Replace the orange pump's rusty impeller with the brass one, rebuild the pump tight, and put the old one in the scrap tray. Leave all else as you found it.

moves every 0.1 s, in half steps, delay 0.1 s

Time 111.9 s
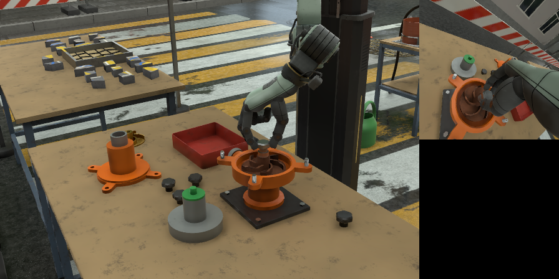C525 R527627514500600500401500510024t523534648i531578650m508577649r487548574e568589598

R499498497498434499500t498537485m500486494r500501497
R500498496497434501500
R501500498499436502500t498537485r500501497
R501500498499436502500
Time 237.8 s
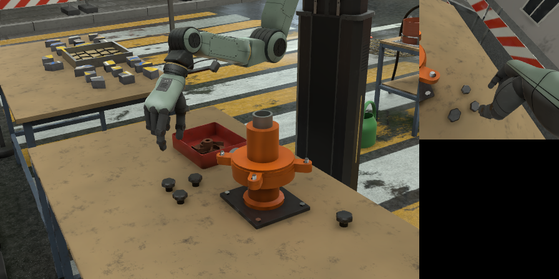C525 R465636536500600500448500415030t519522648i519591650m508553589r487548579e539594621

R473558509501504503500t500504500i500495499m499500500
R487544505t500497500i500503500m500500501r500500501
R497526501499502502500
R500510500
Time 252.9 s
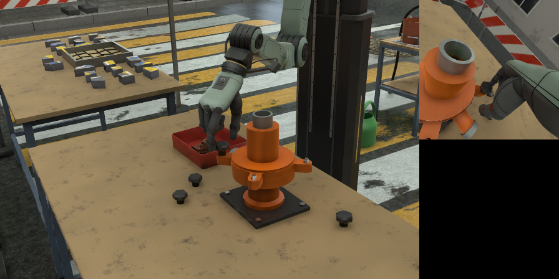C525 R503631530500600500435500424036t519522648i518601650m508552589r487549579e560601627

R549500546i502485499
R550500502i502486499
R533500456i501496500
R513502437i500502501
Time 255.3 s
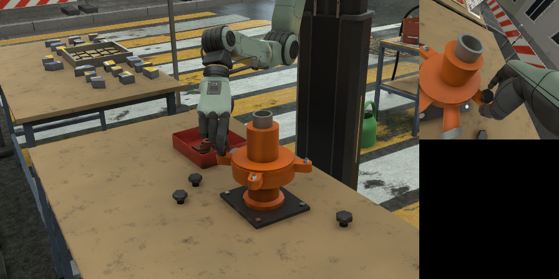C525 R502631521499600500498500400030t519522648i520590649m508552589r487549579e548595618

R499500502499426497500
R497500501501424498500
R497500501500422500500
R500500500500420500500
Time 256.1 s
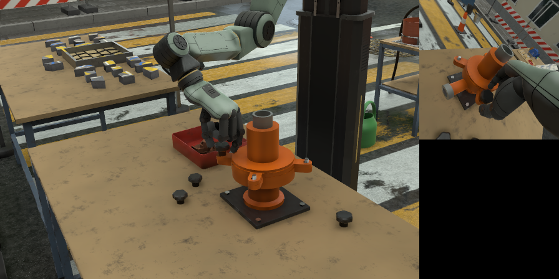C525 R502631521500600499590500456030t519522648i520590649m508552589r487549579e527573596

R500498500500446500500
R500500500500454500500
R500500500502464501500
hold
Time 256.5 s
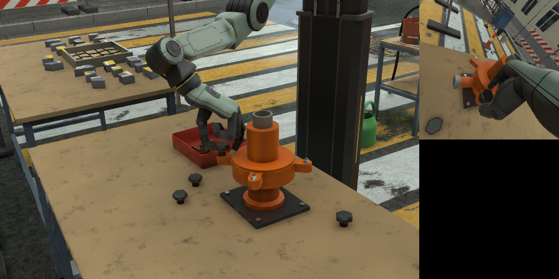C525 R502631521500600500600500490030t519522648i520590649m508552589r487549579e523559586

R500498500500496500500
hold
hold
hold
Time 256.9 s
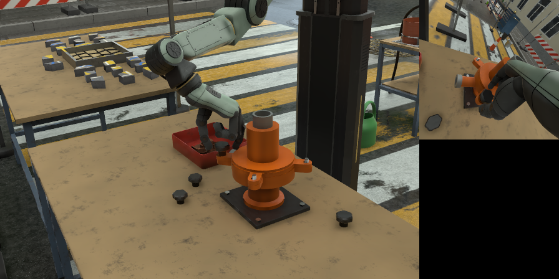C525 R502631521500600500600500492030t519522648i520590649m508552589r487549579e522558585

Rt500501500
Rt500504500i500497500
Rt500508500i500493500
Rt500510501i501490501
Rt500509500i501490500
Rt501506499i501495499r500500499
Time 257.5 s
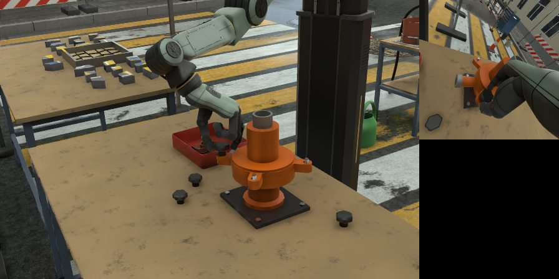C525 R502631521500600500600500492021t519528649i520584650m508552589r487549579e522558585

Rt502520494i503482494m500500497r500500497
Rt503533488i505469488m500500496r500500496
R502500501500502500500t504535487i505467488
R502500501500512500500t504538486i506465487m500500496r500500497
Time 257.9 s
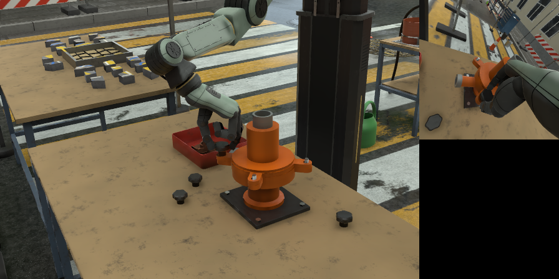C525 R502631521500600500600500492018t519530648i521582649m508552586r487549576e522558586

R502498501500524500500m500500496r500500497
R501500503501536498500i502465486m500500496r500500497
R501498507500544500500t514537486i490469486m500500496r500501497
R501498507500546500500t520536487i487470486m500500496r500501497
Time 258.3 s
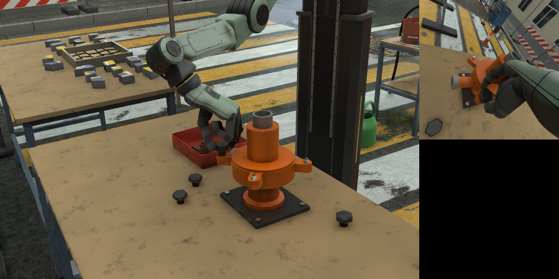C525 R502631520500600500596500471010t508534646i539575649m508552581r487549573e525568593

R501498503500548500500t523536487r500501497
R500498496499548502500t520538486i504467487m500501497r500501497
R499500497499546502500t517538486i506468488
R500500500498536499500t515537486m500501498r500501498
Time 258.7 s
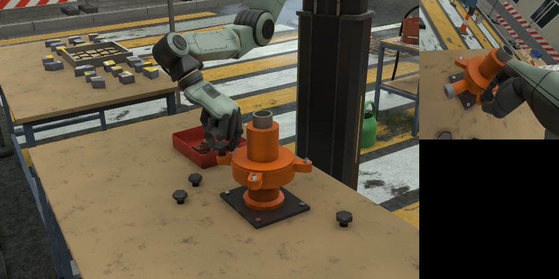C525 R502631521499600501580501440018t516530648i523581650m508553577r487550569e531579602

R502500501498526499500
R502500501498520499500t516536487m500501499r500501499
R502500501500518500500t516537487i501467487
R502500501500516500500
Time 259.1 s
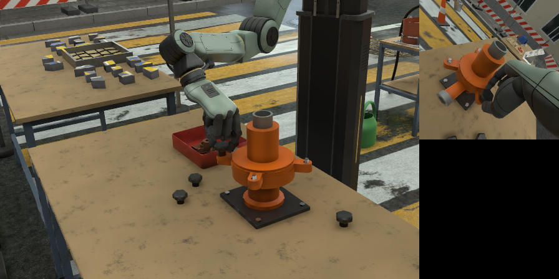C525 R502631521500600500569500427018t516530648i525581650m508554576r487551567e533582605

R502500501500518500500t517538486
R500498500500518500500
R500500500500494500500
Rt518538486i504468488
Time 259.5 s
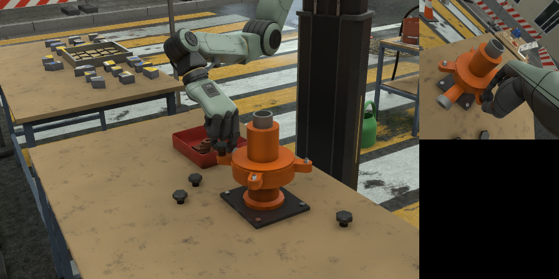C525 R502631521500600500561500421019t516530648i521582650m508554575r487552567e534584606

hold
hold
hold
Rt509522494i502482495
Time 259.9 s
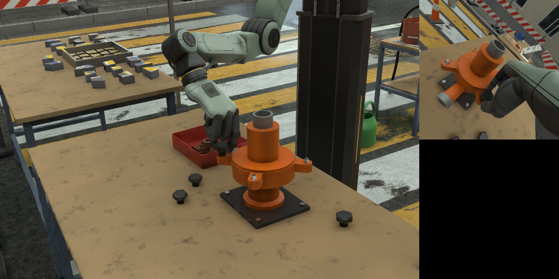C525 R502631521500600500565501424019t518530648i520582650m508554575r487552567e534583605

R500502500498502499500t501502500i500498500
Rt500499500i500501500
hold
Rt501500500
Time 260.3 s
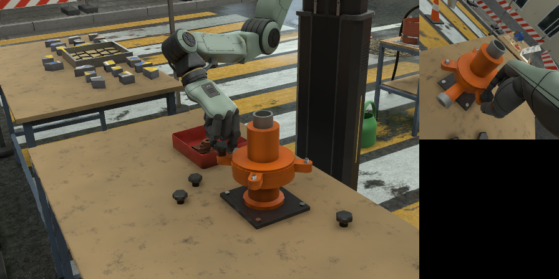C525 R502631521500600500565500424022t517527648i520584650m508554575r487552567e534584606

R500502500t501500500i500501500
Rt501496500i500504500
R499492502t502491500i500509500m500499506r500498505
R500474500t502492500m500497509r500498506
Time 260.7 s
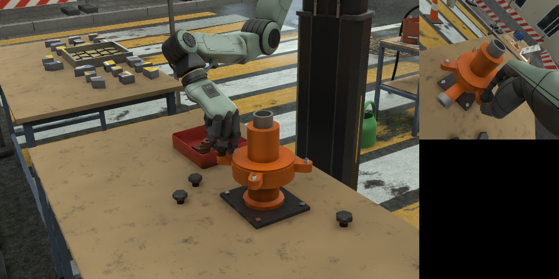C525 R502631521500600500565500424026t518525649i520586650m508554575r487552567e534584606

R501456498t501497500i500504500m500499510r500500508
R503442495500502500500t500501500i499500500m500500507r500499507
R508440484500504500500i500498500m500501505r500499506
R518452469500506500500
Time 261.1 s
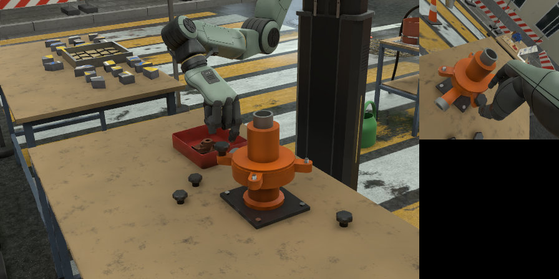C525 R503619520500600499563500423032t519521649i519591650m508553587r487549578e533582604

R526468452500506500500t500501500i500499500m500500502
R534484436500506500500
R541498426500506500500
R548512416500510500500
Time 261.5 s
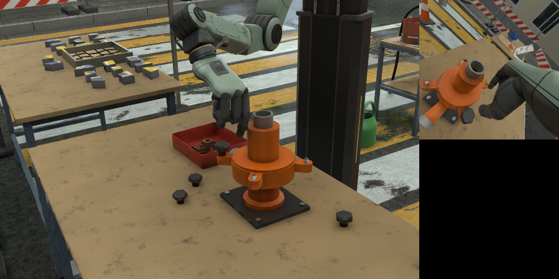C525 R510615506500600500560500420031t519521649i519591650m508552589r487549579e535578596

R554520413498512499500
R564526420498512499500r500500501
R572528431497512501500
R580528446497510501500
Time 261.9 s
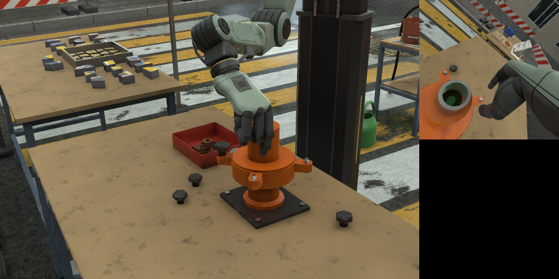C525 R523620489500600500552500415031t519521649i519591650m508552589r487549580e541574588

R586528462497510501500
R591528478497512501500
R596526491498512499500
R599528502498510499500
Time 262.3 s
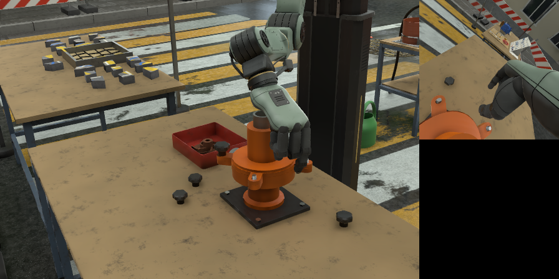C525 R540626483500600500546500411031t519521649i519591650m508552589r487549580e550577588

R599534506500510500500
R592542507500510500500
R577550507498508499500
R555558505498506499500
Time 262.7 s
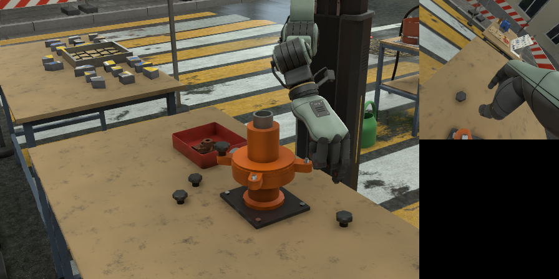C525 R561634484500600500539500408031t519521649i519591650m508552589r487549580e561585593

R536558504500506500500
R519548503
R508532502
R502514501
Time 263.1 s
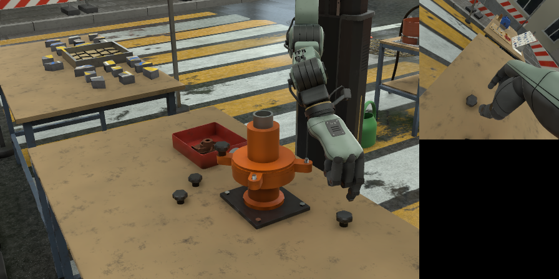C525 R568645485500600500536500407031t519521649i519591650m508552589r487549580e566588596

hold
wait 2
R500500500
R502504501500502500500
R507516504
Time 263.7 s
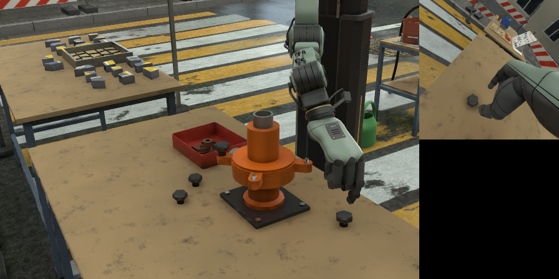C525 R568646485500600500536500407031t519521649i519591650m508552589r487549580e566588597

R511530505
R514546507
R513554506
R507552504
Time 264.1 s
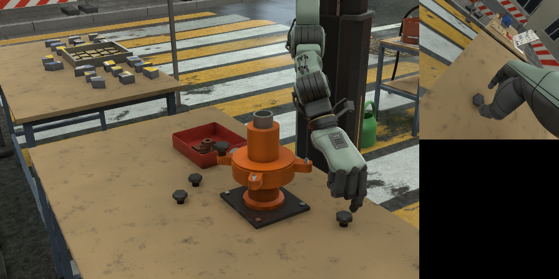C525 R571656486500600500535500406031t519521649i519591650m508552589r487549580e567588597

R502544501
R500534500
R500522500
hold
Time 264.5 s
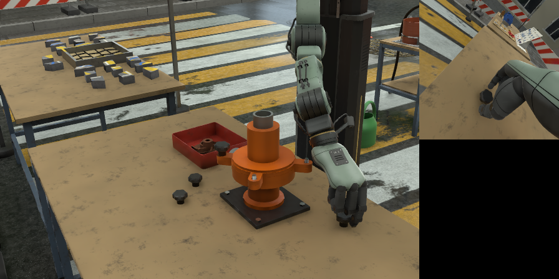C525 R571664486500600500535500406031t519521649i519591650m508552589r487549580e567588596

hold
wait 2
Rt500502500i500498500
Rt500506500i500494500
Rt500509500i501491500
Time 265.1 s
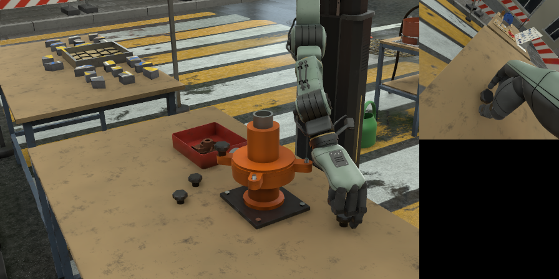C525 R571664486500600500535500406030t519522649i519590650m508552589r487549580e567588596

Rt500511500i501490500
Rt500503499i500496499r500500499
Rt501509498i501491498m500500497r500500497
Rt501516496i502484496m500500496r500500496
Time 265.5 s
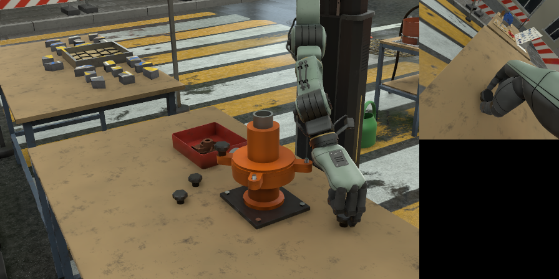C525 R571663486500600500535500406021t519528649i520584650m508552589r487549579e567588596

Rt502518496i503484496
R500492500t502519496i503482496m500500496r500500497
R500476500m500500496r500500497
R499454502m500500496r500500497
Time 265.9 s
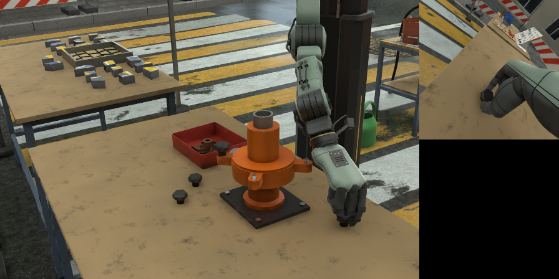C525 R571663486500600500535500406019t520530648i521583650m508553585r487549576e567588596

R496430505500502500500m500500496r500500497
R490414511500504500500m500500496r500501497
R482406518502506501500
R473412527503506499500m500501497r500501497
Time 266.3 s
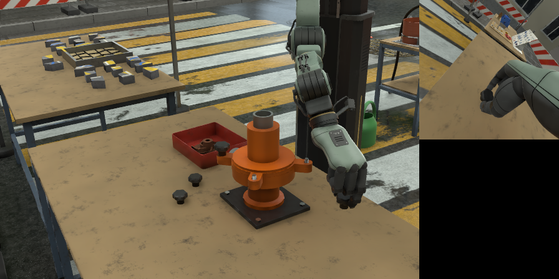C525 R570646488500600499533499406019t520530649i521583650m508553579r487550571e567591601

R465420534503506499500
R457430541502506501500m500501498r500501497
R452438548502506501500
R448450550501504498500
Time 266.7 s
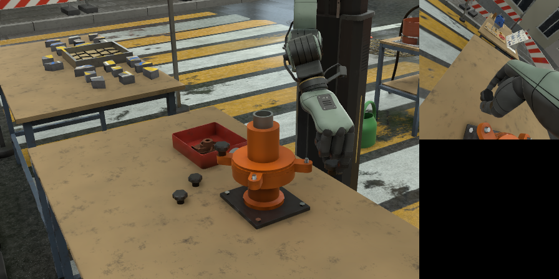C525 R563631495499600499529499404019t520530649i521583650m508554576r487550569e566593605

R453470546501504498500
R462490537
R477510524
R488518512
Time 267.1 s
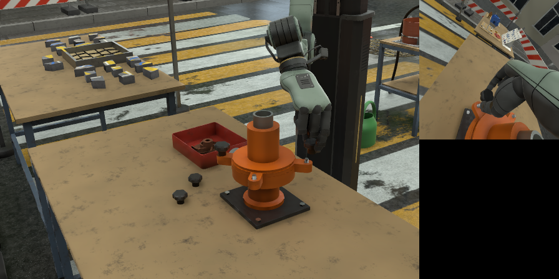C525 R553624505500600499526499403019t520530649i521583650m508554576r487551567e563596612

R496512503
R500504500502502501500
hold
hold
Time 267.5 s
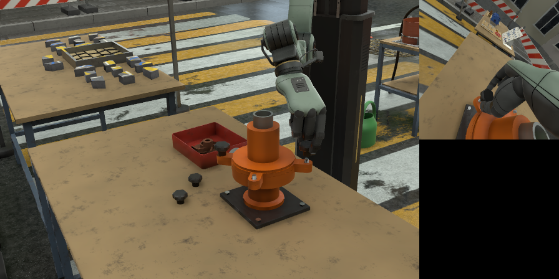C525 R552626506500600500525500403019t520530649i521583650m508554576r487551567e563596612

hold
R500504500
R499508502
R499510502
R500508500
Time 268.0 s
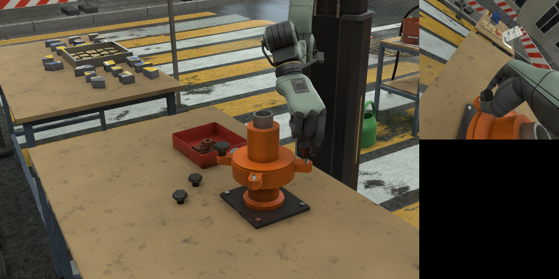C525 R552627506500600500525500403019t520530649i521583650m508554576r487551567e563596613

R500508500
R502508501
R500508500
R500506500500508500500
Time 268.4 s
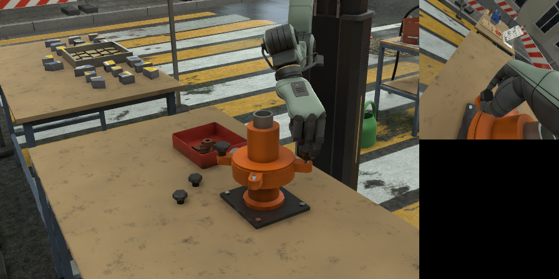C525 R552629506500600500525500403019t520530648i521583650m508554576r487551567e563597613

R500502500500532500500
R502502501500554500500
R500502500500564500500
R500502500500566500500
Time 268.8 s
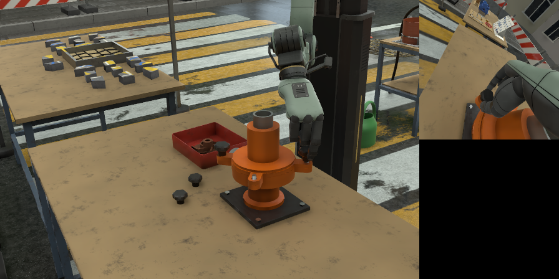C525 R552630506500600500497500400019t519530648i521583650m508554576r487551567e567598617

R500502500499566502500
R500502500499568502500
R500502500502568501500t504518495i502482495r499501500
R500502500502568501500
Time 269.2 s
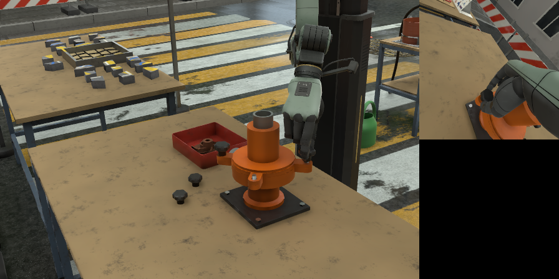C525 R552630506500600499448500414019t519530648i521583650m508554576r487551567e572598615

R500502500502570501500
R502502501500570500500
R502500501500566500500
R502500501502558501500
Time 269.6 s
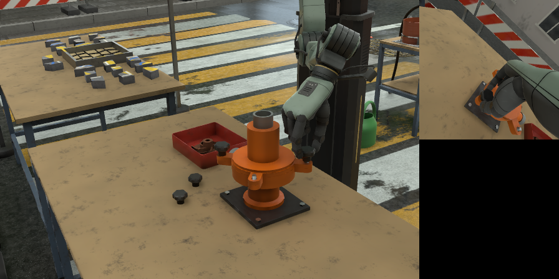C525 R552630506500600499412500452019t521530648i520583650m508554576r486552567e576594607

R500496500502534501500
R500492500
R500490500
R500486500
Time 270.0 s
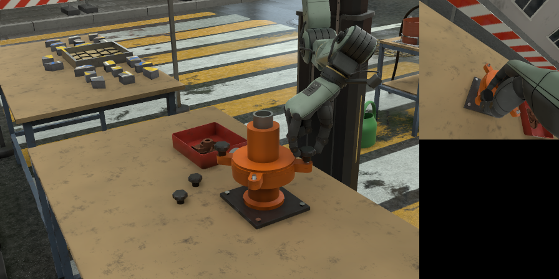C525 R552630506499600500404499471019t521530648i520583650m508554576r486552567e577592603

R500498500
hold
hold
Rt501518496
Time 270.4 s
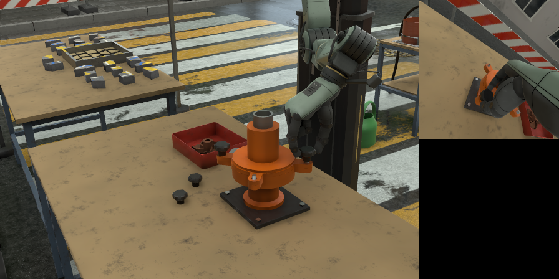C525 R552630506499600500404499471019t521530648i520583650m508554576r486552567e577592603

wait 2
Rt500510498i501490498
Rt500501500i500499500
Rt500499500i500501500
hold
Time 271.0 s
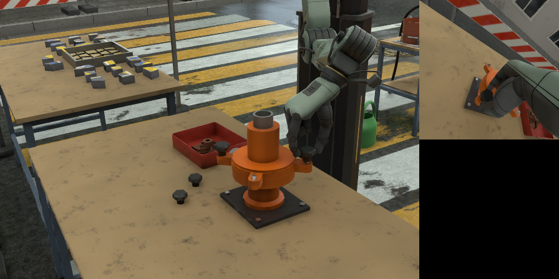C525 R552630506499600500404499471021t520528649i520584650m508554576r486552567e577592603

Rt500499500i500500499
Ri500501500
Rt500496500i500504500
Rt500494500i500506500m500499506r500498505
Rm500499507r501497508
Rt499497500m500500507r501497508
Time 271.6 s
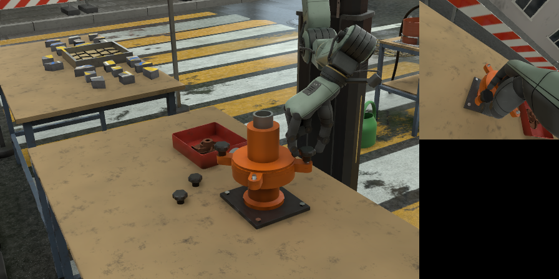C525 R552629506499600500404499471027t520524649i520588650m508554577r486551568e577592603

Rm500500507r500499506
Rm500500506r500500505
R509500513501500498500m499499505
R525500539
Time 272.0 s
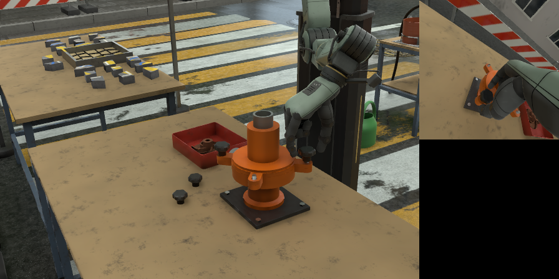C525 R552629506500600500404500471031t520521649i520591650m508553588r486549578e577593604

R536500549
R543500539i500496500
R547500514501498498500i500492500
R546500483i501493500
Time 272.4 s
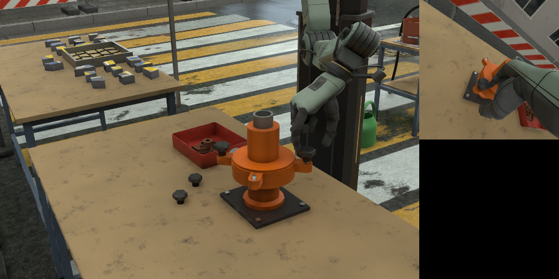C525 R560629515500600500404500471033t519521649i519595650m507552589r487549579e580596610

R535502457i501493500
R517502437i501497500
R492502443i500502501
R470502461i500505501
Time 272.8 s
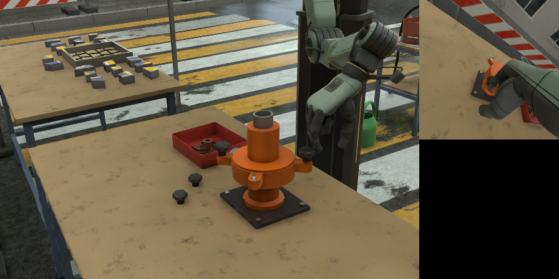C525 R566629508500600500404500471027t519521649i520584649m507552589r487549579e582592604

R457500488i499505501
R454498516i499506501
R461500539i498507500
R473502560i497507500
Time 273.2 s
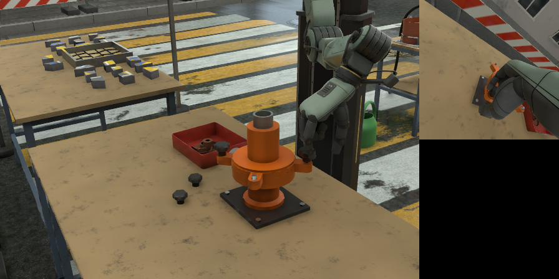C525 R559629503501600499405501469030t519522649i524589651m507552589r487549579e579592602

R493502568502504501500i495498499
R524502550i497491499
R544502519i499491499
R546504487i500493499
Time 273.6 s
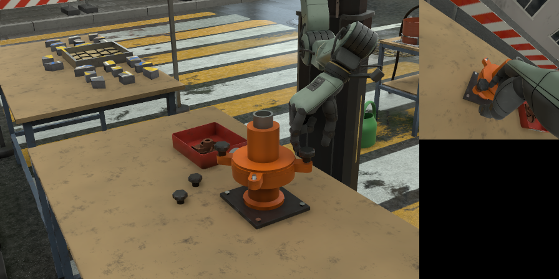C525 R559629515501600499404501470033t519521649i518594650m507552589r487549579e580596610

R536502464
R521500444i500498500
R498502441i499503501
R476502455i499505501
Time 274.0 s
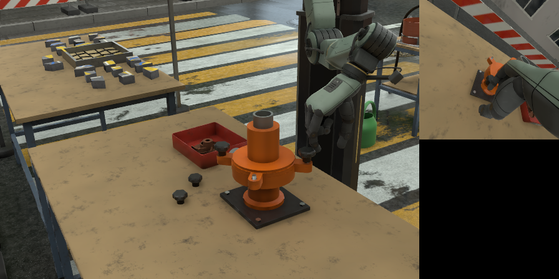C525 R566630509500600500404500471028t519521649i520585649m507552589r487549579e582593605

R461502479i499507501
R453500506i499509501
R455502532i498509501
R468504556i496509501
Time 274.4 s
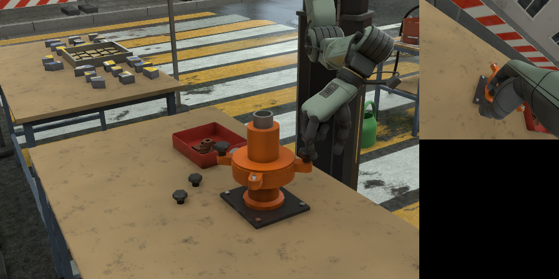C525 R559630503501600499405501470030t519522649i522590650m507552589r487549579e579592602

R490504566
R518502554i498493500
R537502525i500492499
R545504495
